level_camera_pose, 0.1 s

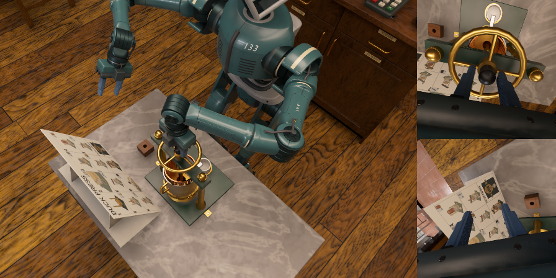R -323 909 722, -36 87 -34, 75 49 45, 50. L -59 866 473, -1 100 0, 69 1 -73, 38. Base. Camera 1178, 3 86 51, 100 -4 0
R419727431464587466575549545050 L485717368499600500569501427038 B500500500

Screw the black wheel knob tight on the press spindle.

L485717368499600500594501467038
